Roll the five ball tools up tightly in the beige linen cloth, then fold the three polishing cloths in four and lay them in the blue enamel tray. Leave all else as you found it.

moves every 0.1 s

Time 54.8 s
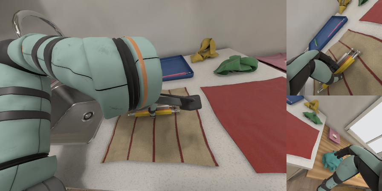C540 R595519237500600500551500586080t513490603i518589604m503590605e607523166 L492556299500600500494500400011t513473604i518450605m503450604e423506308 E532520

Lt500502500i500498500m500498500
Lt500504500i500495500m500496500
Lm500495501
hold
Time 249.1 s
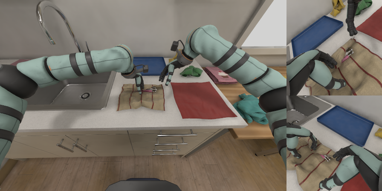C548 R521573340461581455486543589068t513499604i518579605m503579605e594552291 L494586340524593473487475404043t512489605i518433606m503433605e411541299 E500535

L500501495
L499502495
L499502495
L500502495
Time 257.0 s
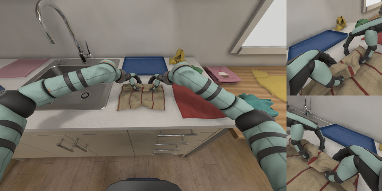C549 R508592351450587494486499599031t514521603i518563605m503566604e590577287 L490592352548587487473501404032t513480603i518436605m503434604e400558294 E500535

R501498497507504501500t499499500i500499500 L498498497507496498500t500497500i500503500
R501498497507504501500t499497501i500501501m500499501 L499498497507496498500t499501500i499500500m500501500
R502498497508505501500t499494501i500503501m500501501 L499498497507495498500t499505501i500498500m500499500
R502498496508505501500t499492501i500504500m500502500 L498499496508495498500t499509501i500496500m500497500
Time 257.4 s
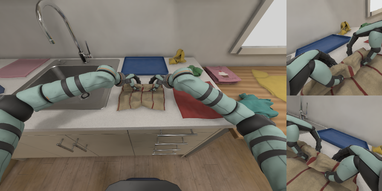C549 R508592350449586509493486599031t513519604i518563605m504564605e592580285 L490592352552585502481514403028t514479604i517439605m503437604e397561292 E500535

R501497496508505502500i500502500m500501500 L498499496509495498500m500498501
R500497496509505502500i500502500m500501500 L499498496509495497500
R501498495509505501500t500499500i499500500m500499500 L499498495509495497500t500501500i500500501m500501500
R501498496509505501500i500499500m500499500 L499497495509494498500i500501500m500501500
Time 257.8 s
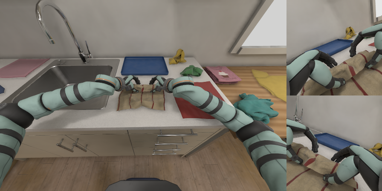C549 R509591349449582524501473596039t512513604i518565605m503565605e593586281 L489591351554582517489527404038t513486604i518435605m503436605e395568289 E500535

R501498496509505502500t500502500i500499500m500499500 L499498496509494498500t500499500m500501500
R501498495509505502500t500501500 L499498496510495497500t500495500i500502500m500501500
R501498495509505501500 L499498495510495497500t500491499i500504500m500502500
R500499496509505501500t500504500i500497500m500498500 L499498495509494498500t501488498i500507499m500504499
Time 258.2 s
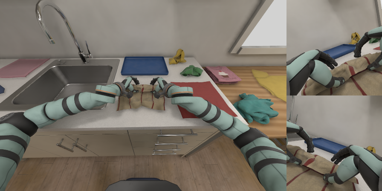C549 R509591348449577539509460591037t513514604i518564605m503564605e592592278 L488591350555576534498541409031t513481604i518438605m503437605e395576286 E500535

R500499496509505501500t501509499i500494499m500497499 L499498496509494497500m500504499
R500499499500500500500t501512498i500492499m500496499 L500499499500500500500t500497500
Rt501511498i500493499m500495499 Lt500499500m500502500
Rt500508498i500494499m500496500 Li500501500m500503500
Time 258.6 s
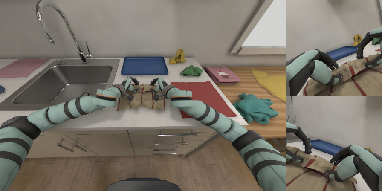C548 R509590348450575542511457590022t514524603i518557605m504561604e591594277 L488590350555574538501545411020t514474603i518443604m503440604e395579285 E500535

Rt500505499i500496499m500496500 Lt500498500i500502500
Rt500504499i500496499m500496500 Lm500503500
Rt500502500 Lt499499500
Rt500500501i500499501 Lt499500500m500503500
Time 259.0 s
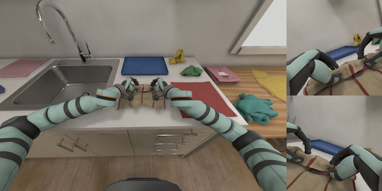C548 R509590348450575542511457590010t514531602i518551603m504556604e591594277 L488591349555575538501544410017t514473603i518445604m503441605e395579285 E500535

Rt499496501i500502501m500499500 Lt499501501i500499501
Rt499496501 Lt499502501
Rt499497501
Rt499497501
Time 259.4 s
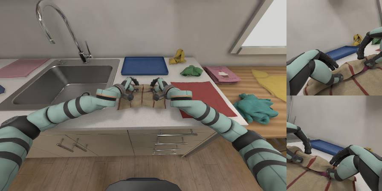C548 R509590348450575542511457590013t514528603i518553604m504555605e591594277 L488590349555575538501544410019t513474604i518444605m504441605e395579285 E500535

hold
Rt499496501 Lt499501500
Ri500501501 Lm500503500
Rm500500501
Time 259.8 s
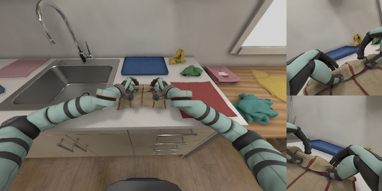C548 R509590348450575542511457590014t514528603i518554605m504555605e591594277 L488590349555575538501544410020t513475604i518444605m504441605e395579285 E500535

hold
hold
Lt500501500
Rm500499500
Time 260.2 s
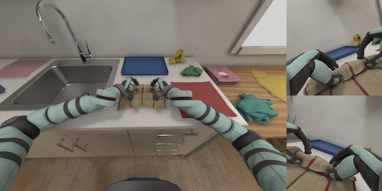C548 R509590348450575542511457590015t514527603i518554605m504555605e591594277 L488590350555575538501544410021t513476604i518444605m504441606e395579285 E500535

hold
hold
R499498500 L500498499i500499500
R498497500499500499500 L500497500499500501500t499500500
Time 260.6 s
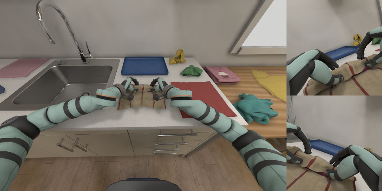C548 R509590349450575542511457590016t513526604i518554605m504555606e591594277 L488590349555575537501544410021t514477604i518444605m504442606e395579285 E500535

R497496500498500497500 L500496500498501503500t499502500i500498500m500501499
R495495500498499496500 L500495500498501504500t499505500i500496500m500498499
R494494501498499496500 L500494501498500504500t500506500i500495500m500495500
R494493501497499496500t500494501i500505500m500505500 L500493501497501505500t500503500i500498500m500497500
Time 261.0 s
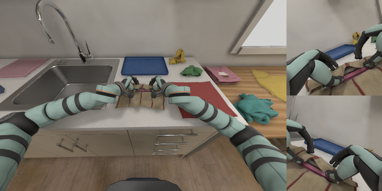C549 R508589349453579540509460591017t513525604i518554605m504554606e589591280 L488589350552578535498542409026t513480604i518441605m504441605e396575287 E500535

R494493501496499495500t500492501i500508500m500508500 L500493501496501506500t500503500i500498500m500497500
R495493502496499495500t500498500i500502500m500502500 L500493501496501506500
R496494502497499495500t500496500i500504500m500504500 L500495501496501505500
R497496501496499495500t500498500i500501500m500501500 L500496501496501505500t500503500i500497500m500498500
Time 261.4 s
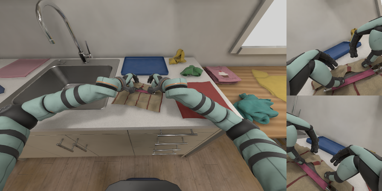C549 R505587350459585534504465593028t513519605i518560605m504560606e586587285 L488587351545585529493536407032t513483604i518438605m503438605e397569290 E500535

R498497502495499497500t500494500i500505500m500505500 L501496502496502504500m500498500
R498496504494498499500t500498500i500501500m500501500 L501497504494503502500t500503500m500498500
R500502501501500500500t500495500i500505500m500505500 L499501501501499499500t500503500i500497500m500497500
Li500498500
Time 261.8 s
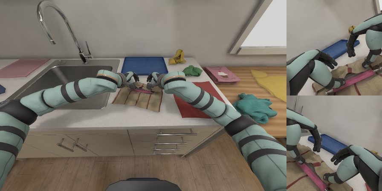C548 R505586352461588528502470595035t513515605i518563605m503563606e585585288 L488586352542588524490530405038t512486604i518436605m503436605e398566292 E500535

hold
hold
hold
Re502495502
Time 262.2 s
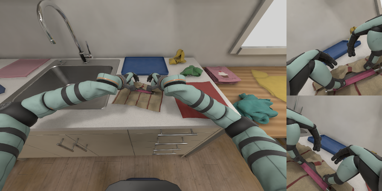C548 R505587351461587531502467594042t512512605i518567605m503567606e585586287 L488587352543586527492534406041t512487604i518434605m503434605e398567292 E500535

Re509481505
R501500500
hold
R501500500
